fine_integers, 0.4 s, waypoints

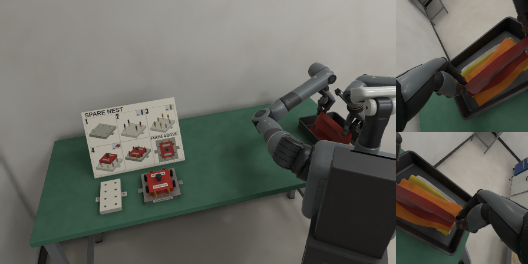R 477 24 947, -17 26 -95, 58 -75 -31, 0, tips 15 33 124, 23 46 123, 6 44 66, -13 42 59. L 623 156 941, -20 23 -95, -59 75 31, 0, tips 13 -41 124, 24 -52 125, 6 -45 63, -14 -43 56. Base. Camera -802 129 1778, 73 36 -58, 41 -91 -6
47718,2408,94739,-26856,-9053,1096,0,1461,3333,12441,2338,4593,12324,560,4408,6613,-1341,4183,5910,62252,15572,94071,9855,-28276,-4373,0,1302,-4092,12366,2390,-5209,12532,560,-4529,6319,-1354,-4252,5614,0,0,0

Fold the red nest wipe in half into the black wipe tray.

47151,3072,94582,-26853,-9059,1101,0,1725,4424,12142,2249,4128,12087,560,4410,6603,-1343,4181,5921,61973,15972,93980,9852,-28276,-4375,0,1792,-5525,11824,2245,-3709,11903,560,-4479,6353,-1340,-4238,5645,2,0,2
